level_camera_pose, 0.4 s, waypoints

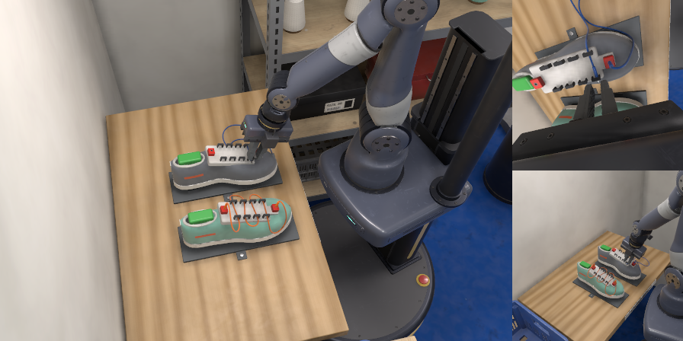R -4 1108 805, -29 95 -6, 93 30 21, 13. Base. Camera 1239, 0 83 56, 100 0 0
R499777451471595494593530521013 B500500500

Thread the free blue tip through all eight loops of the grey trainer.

R497783450471596493593530521013
